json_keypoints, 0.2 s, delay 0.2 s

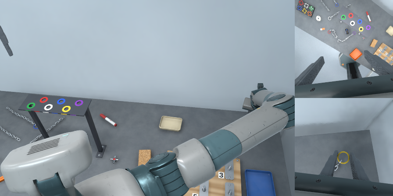R 337 -933 89, 22 -33 -92, -82 -57 1, 38. L 594 75 743, 0 0 -100, 0 -100 0, 128. Base. Camera -248 -67 1199, 65 -29 -70, -48 -87 -8
{"right": {"points": [310.6, -893.7, 199.7, 361.2, -916.1, 89.3, 313.6, -949.5, 89.6]}, "left": {"points": [594.0, 75.2, 863.2, 593.9, 1.5, 743.1, 593.7, 149.5, 743.4]}, "base": [0.0, 0.0, 0.000]}

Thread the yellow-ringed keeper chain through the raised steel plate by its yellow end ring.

{"right": {"points": [304.0, -831.3, 291.4, 341.3, -860.6, 180.8, 326.0, -873.4, 180.8]}, "left": {"points": [594.0, 75.2, 863.2, 594.0, 1.4, 743.1, 593.8, 149.4, 743.3]}, "base": [0.1, 0.1, 0.000]}
